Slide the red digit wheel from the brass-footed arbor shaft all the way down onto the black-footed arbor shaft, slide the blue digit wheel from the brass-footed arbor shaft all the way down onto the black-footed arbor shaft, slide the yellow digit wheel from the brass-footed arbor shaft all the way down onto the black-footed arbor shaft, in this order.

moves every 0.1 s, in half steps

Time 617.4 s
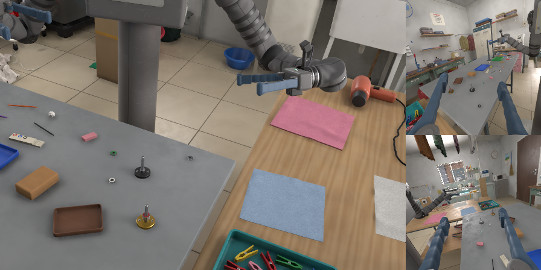C536 R401613510587507452452503412124e360659606 L546629490404507472476534591124e583650583

hold
L491502490505496498500
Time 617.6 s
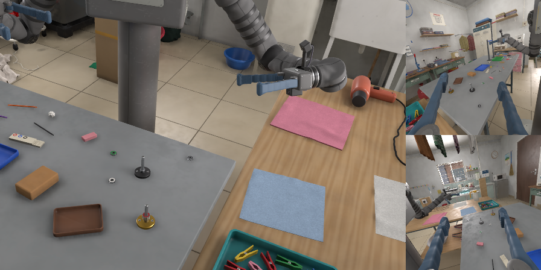C536 R401613510587507452452503412124e360659606 L546629490404507472476534591124e583650583

L477506471512488492500
L458510449520478488500
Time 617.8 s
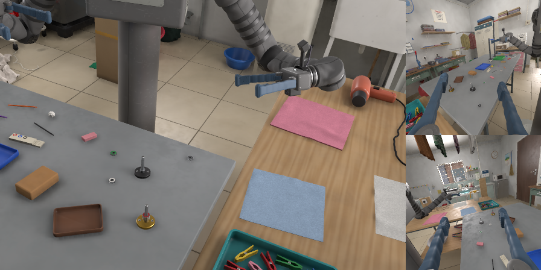C536 R401613510587507452452503412124e360659606 L544630488405510470474531591124e582651583

L444514428526472484500
L433518415528468483500e473522459
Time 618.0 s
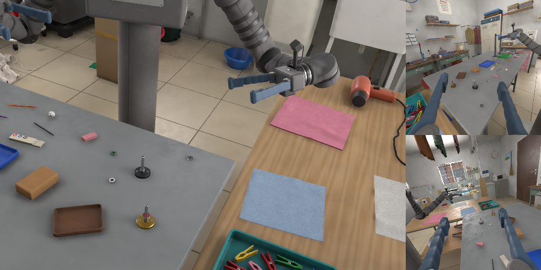C536 R401613510587507452452503412124e360659606 L541631484408515465470527591124e581652581

L427520407529468481500e474518447
L423520403529466481500e476514435
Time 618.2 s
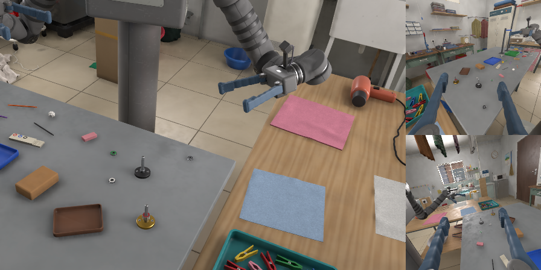C536 R401613510587507452452503412124e360659606 L535633476412523459463521591124e579654577

L421520400530466480500e480508425
L422522398530464480500e481502417
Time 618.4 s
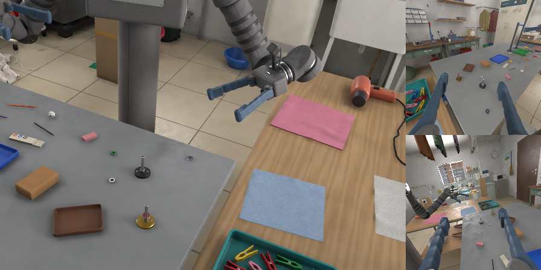C536 R401613510587507452452503412124e360659606 L527635466419534452454514588124e577655571

L421524400532464480460e481496406
L421528400532464480460e478490399
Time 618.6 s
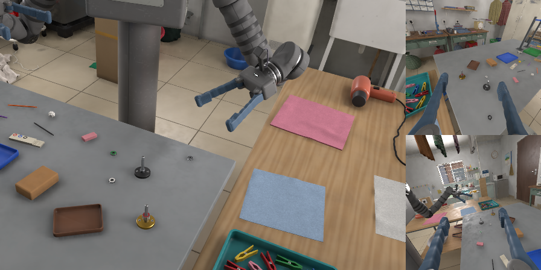C536 R401613510587507452452503412124e360659606 L521637458426542448447509584124e576654564

L423530401530464480460e474486391
L423534401530464480500e466480385
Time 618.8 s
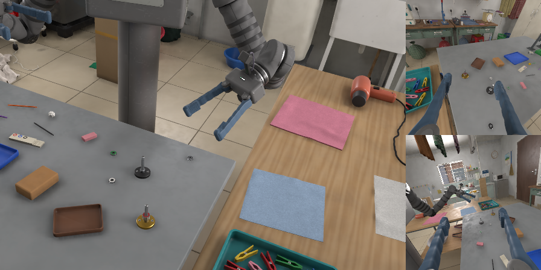C536 R401613510587507452452503412124e360659606 L515639450433551446439505579095e574653555

L425536401530464480460e473466379
L424540403532464480462e484446377
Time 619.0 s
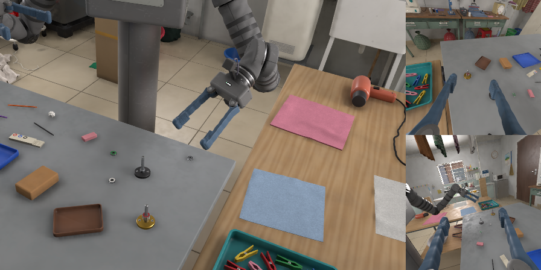C536 R401613510587507452452503412124e360659606 L508642442441559444432501573084e571651545

L427546407530466480500e490428373
L431554408530466480500e485418376
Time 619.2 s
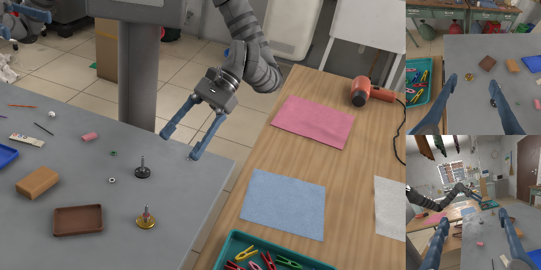C536 R401613510587507452452503412124e360659606 L502646434450567445425499567073e571646535

L434564411530466480500e471416377
L440570418530464480500e456418383
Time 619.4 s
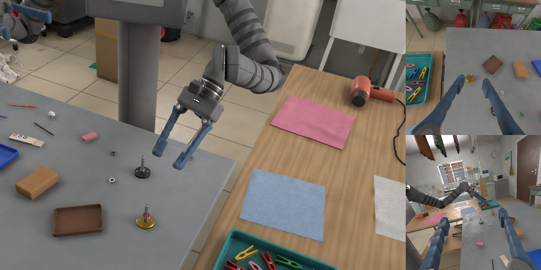C536 R401613510587507452452503412124e360659606 L498650428456572446421498561046e569639525

L445576427530466480500e443424394
L455576439529468481500e437434408
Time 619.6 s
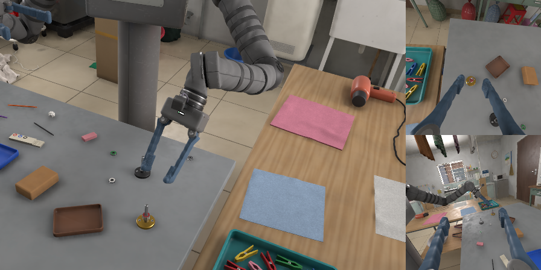C536 R401613510587507452452503412124e360659606 L492657421468580450414497551046e565633516

L468574451526470482500e436442423
L479564466524472484500e443448438
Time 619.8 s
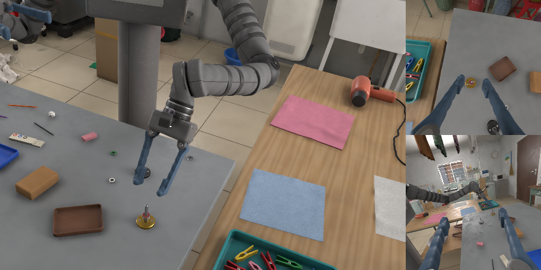C536 R401613510587507452452503412124e360659606 L489663417476585454410498544046e560628509

L487552478521476485500e452452448
L494534487515482489500e465462463
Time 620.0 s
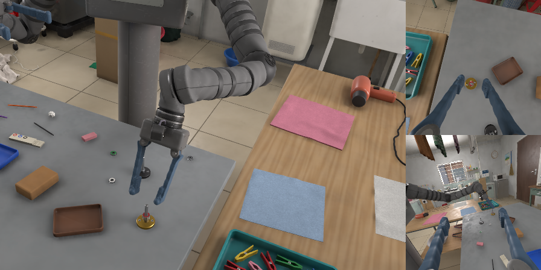C536 R401613510587507452452503412124e360659606 L488668415482589458407499537046e555624505

L498518493509490493500
hold
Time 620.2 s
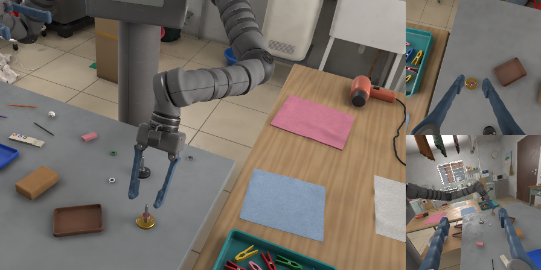C536 R401613510587507452452503412124e360659606 L488669414485590460406500535046e553622502

hold
hold
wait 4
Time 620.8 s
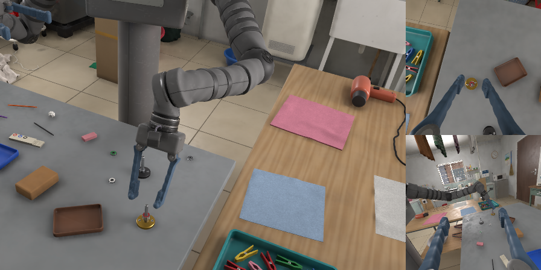C536 R401613510587507452452503412124e360659606 L488669414485590460406500535046e553621502

L500524500500500500484e499502502
L500546500e501504503
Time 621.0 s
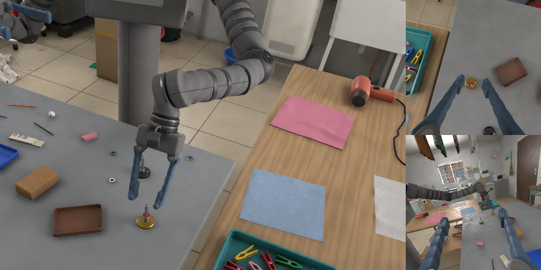C536 R401613510587507452452503412124e360659606 L488671414485591460406500535046e553621502

L500562500e501504503
L500560500e502502501
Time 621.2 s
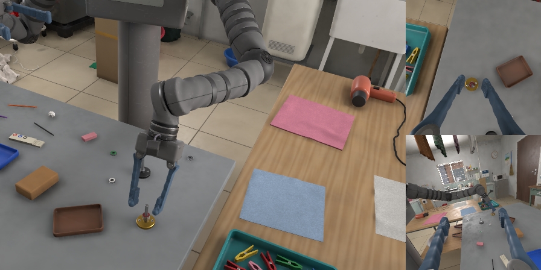C536 R401613510587507452452503412124e360659606 L488676414485591460406500535035e553622502

L500550500e502500501
L500540500e502500501
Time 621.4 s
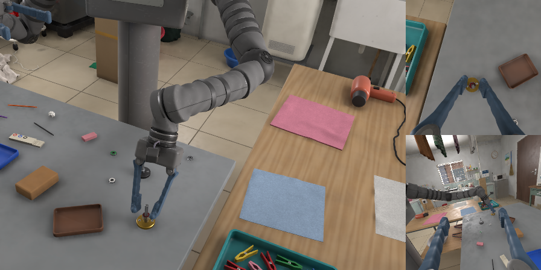C536 R401613510587507452452503412124e360659606 L488680414485591460406500535030e553622502

L500528500e503498499
L500518500e503494499
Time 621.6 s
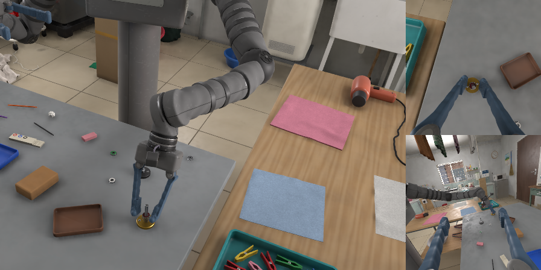C536 R401613510587507452452503412124e360659606 L488682414485591460406500535030e553622502

L500510500
hold
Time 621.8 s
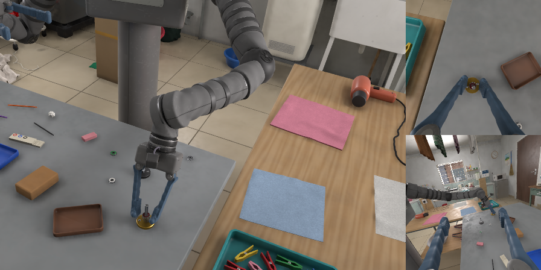C536 R401613510587507452452503412124e360659606 L488683414485590460406500535030e554621502

hold
L500500500500500500470
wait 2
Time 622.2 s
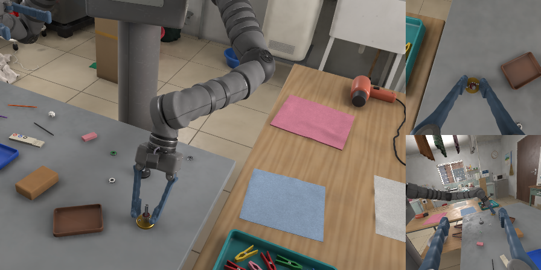C536 R401613510587507452452503412124e360659606 L488683414485590460406500535030e554621502

hold
hold
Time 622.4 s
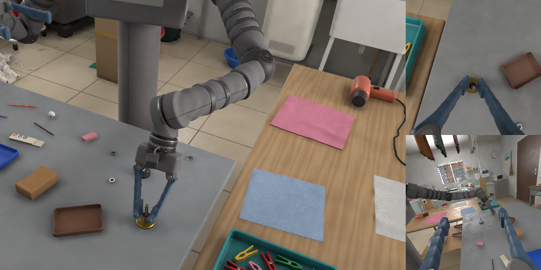C536 R401613510587507452452503412124e360659606 L488683414485590460406500535018e554621502

hold
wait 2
L500492500
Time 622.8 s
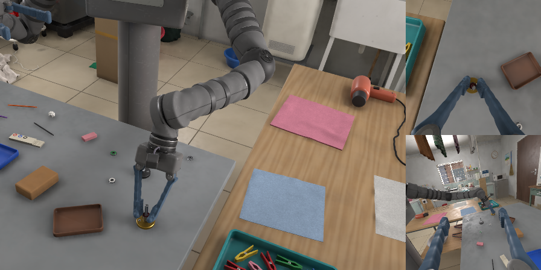C536 R401613510587507452452503412124e360659606 L488683414485590460406500535017e554621502

L500482500e506480491
L500470500e511466487
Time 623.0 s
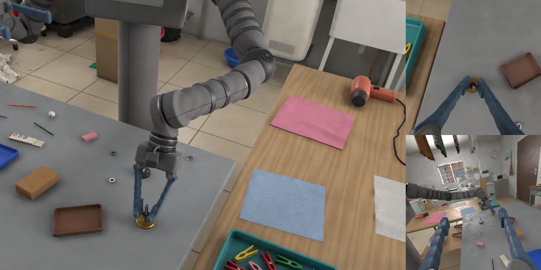C536 R401613510587507452452503412124e360659606 L488683414485590460406500535017e554621502

L500458500
L500446500
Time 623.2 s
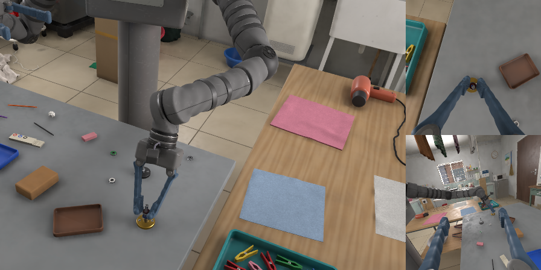C536 R401613510587507452452503412124e360659606 L488679414485590460406500535017e555617501

L499440504
L496446520
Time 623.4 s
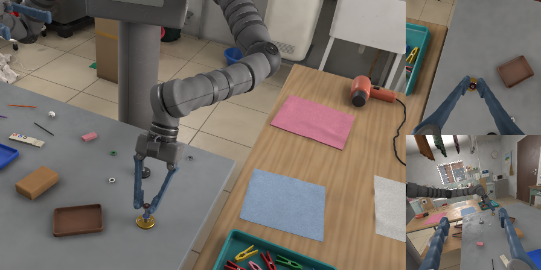C536 R401613510587507452452503412124e360659606 L488674414485590460406500535017e556615500

L494456543e530470501
L491468572e543470506
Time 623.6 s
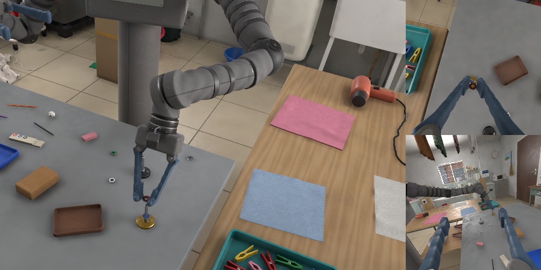C536 R401613510587507452452503412124e360659606 L487670417485590460406500535017e558612500

L488478594
L485486613
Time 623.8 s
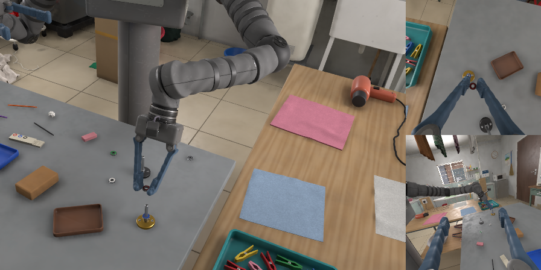C536 R401613510587507452452503412124e360659606 L487668424485590459406500534017e562610501

L484494623
L483500624
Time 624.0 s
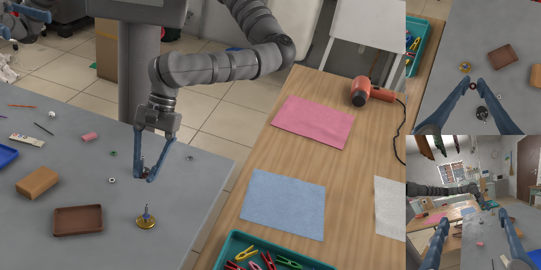C536 R401613510587507452452503412124e360659606 L485667431485590459406500535017e566610503

L482506620
L484510606e522496511
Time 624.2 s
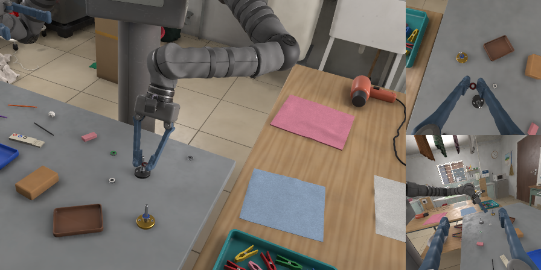C536 R401613510587507452452503412124e360659606 L484667443485590459406500535017e569610505

L486512589e516488504
L490514567e510490502
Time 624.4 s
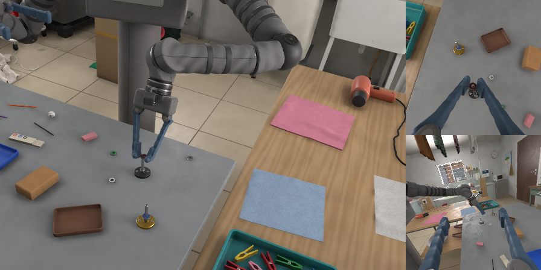C536 R401613510587507452452503412124e360659606 L483668450485590459406500535017e571610505

L494516547
L495522528
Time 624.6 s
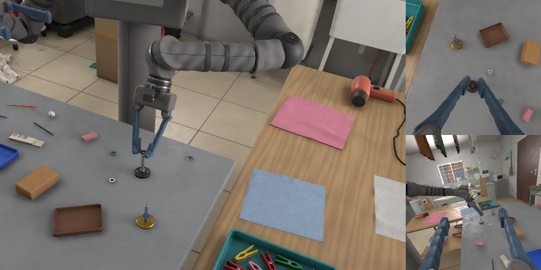C536 R401613510587507452452503412124e360659606 L482669456485590460406500535017e571609506

L497526514
hold
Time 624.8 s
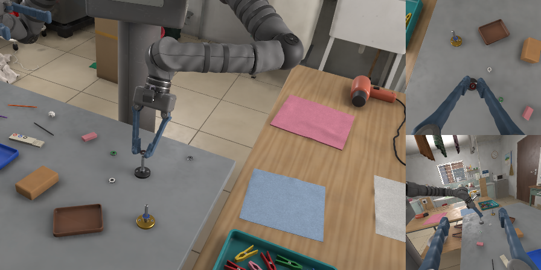C536 R401613510587507452452503412124e360659606 L481671457485590460406500535017e571610506

L500512500
L500504500
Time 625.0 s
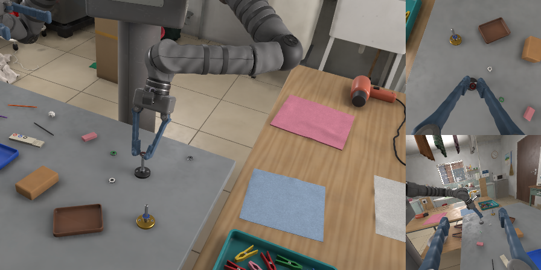C536 R401613510587507452452503412124e360659606 L481673457485591460406500535017e571611506

hold
hold
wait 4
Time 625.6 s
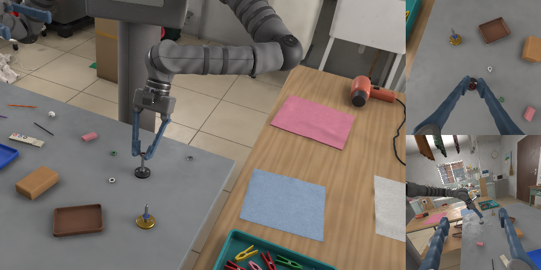C536 R401613510587507452452503412124e360659606 L481673457485590460406500535017e571611506

L500504500
L500506500
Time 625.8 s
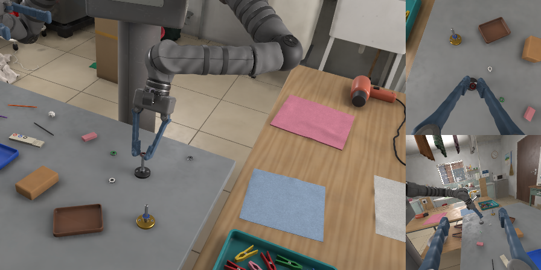C536 R401613510587507452452503412124e360659606 L481673457485591460406500535017e571611506

L500510500
L500510500
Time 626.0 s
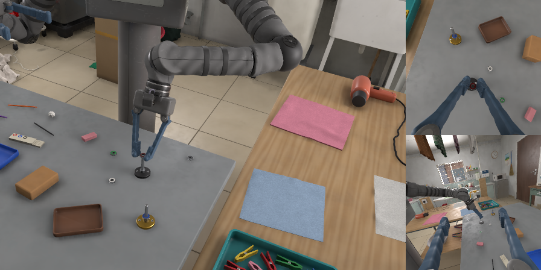C536 R401613510587507452452503412124e360659606 L481674457485591460406500535017e571611507

L500510500
L500512500
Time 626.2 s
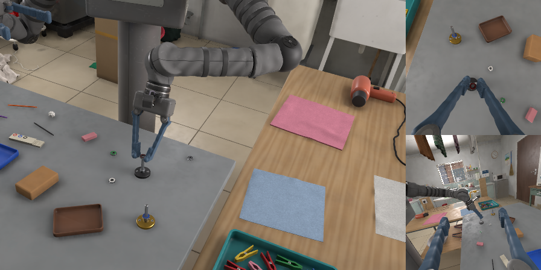C536 R401613510587507452452503412124e360659606 L481675457485591460406500535017e571612507

L500518500
L500526500
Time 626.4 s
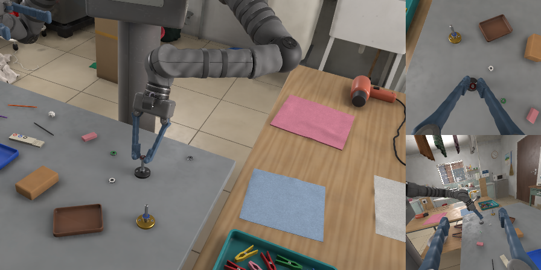C536 R401613510587507452452503412124e360659606 L481676457485591460406500535017e571613507

L500534500
L500538500
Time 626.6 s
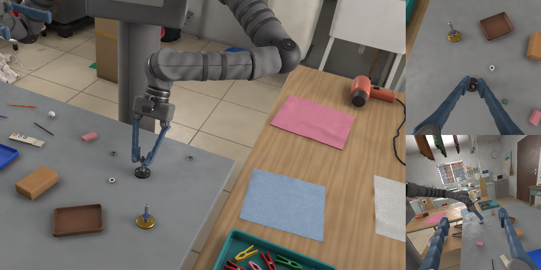C536 R401613510587507452452503412124e360659606 L481679457485591460406500535017e571614507

L500540500
L500536500
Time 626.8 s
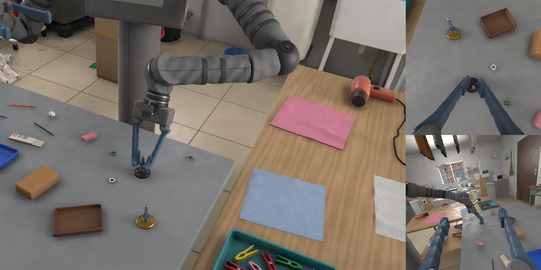C536 R401613510587507452452503412124e360659606 L481681457485591460406500535017e570616508

L500528500
L500520500
